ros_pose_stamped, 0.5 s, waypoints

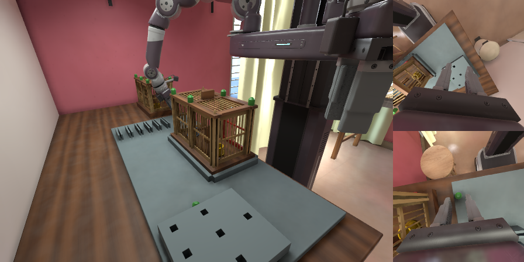R 293 -430 837, -45 0 -89, -1 100 0, 34. L 366 339 1045, 1 0 -100, 71 71 0, 34. Base. Camera 650 434 1137, -45 -79 -43, -86 51 -3
right_pose: {position: {x: 0.2930, y: -0.4303, z: 0.8372}, orientation: {x: 0.003, y: -0.973, z: 0.001, w: 0.233}}
right_gripper: {position: 0.0340}
left_pose: {position: {x: 0.3665, y: 0.3392, z: 1.0454}, orientation: {x: 0.382, y: 0.924, z: 0.002, w: 0.002}}
left_gripper: {position: 0.0345}
base: {forward: 0.0000, left: 0.0000, turn_left: 0.000}

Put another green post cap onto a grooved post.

right_pose: {position: {x: 0.2812, y: -0.4297, z: 0.8162}, orientation: {x: 0.003, y: -0.971, z: 0.001, w: 0.238}}
left_pose: {position: {x: 0.3665, y: 0.3391, z: 1.0453}, orientation: {x: 0.382, y: 0.924, z: 0.001, w: 0.002}}
base: {forward: 0.0000, left: 0.0001, turn_left: 0.000}
